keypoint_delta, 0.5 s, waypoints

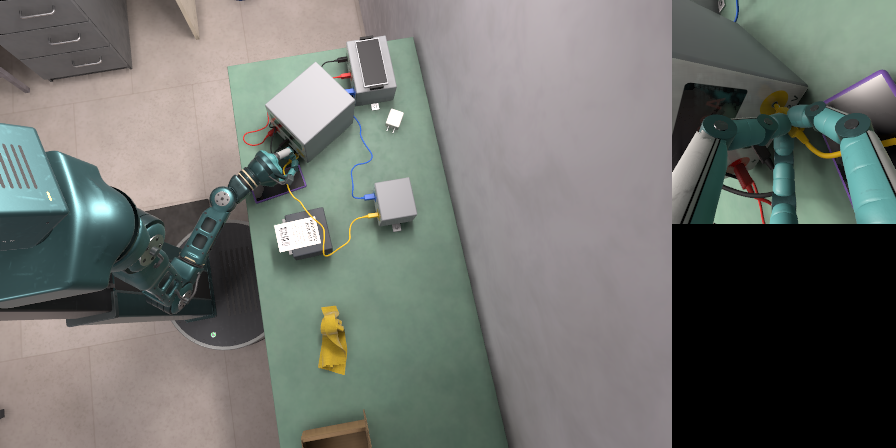R -127 1201 431, 57 64 51, -48 76 -43, 1, tips 0 -2 146, 11 6 150, -11 6 150. Base. Camera 1253, 0 98 19, 100 0 0

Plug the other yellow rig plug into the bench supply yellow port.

R503500505509489504495511492t500502499i464488471m536488470 B500500500
